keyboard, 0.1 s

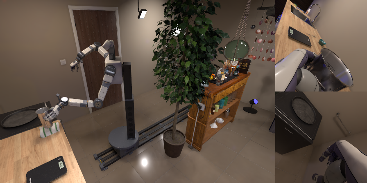R -803 547 1737, -14 96 26, -88 0 -47, 20, tips 15 22 124, 15 72 126, 6 43 74, -10 41 65, -21 39 59. L -830 720 1031, -79 19 -59, -60 0 80, 88, tips 14 6 124, 20 -99 126, 4 -94 126, -13 -94 122, -28 -93 108. Base. Camera 1801, -1 44 90, 100 2 0

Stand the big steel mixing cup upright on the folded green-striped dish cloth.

L> f8 s1 x15
